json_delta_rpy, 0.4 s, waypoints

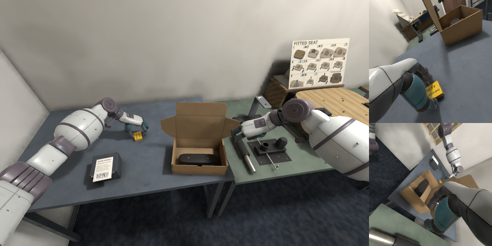R 657 -228 173, 37 4 -93, -13 99 -1, 35, tips 21 30 153, 30 85 154, 6 85 154. L 768 342 21, 0 0 -100, -41 91 0, 40, tips 21 -24 153, 34 -85 155, 9 -85 154. Base. Head 5 44. Camera 148 7 741, 72 6 -69, 9 -100 0

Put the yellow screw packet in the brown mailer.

{"right": {"position": {"x": 0.2, "y": -0.1, "z": 0.3}, "thumb": {"thumb_x": 0.2, "thumb_y": 0.1, "thumb_z": 0.0}, "index": {"index_x": 0.0, "index_y": -0.1, "index_z": 0.0}, "middle": {"middle_x": 0.0, "middle_y": -0.1, "middle_z": 0.0}}, "left": {"position": {"x": -16.5, "y": -8.9, "z": 70.1}, "rotation": {"roll": 0.1, "pitch": -0.1, "yaw": 3.1}, "grip": 0.22, "thumb": {"thumb_x": 0.9, "thumb_y": -10.2, "thumb_z": -1.5}, "index": {"index_x": -0.7, "index_y": 4.5, "index_z": -1.0}, "middle": {"middle_x": -0.2, "middle_y": 4.9, "middle_z": -1.5}}}
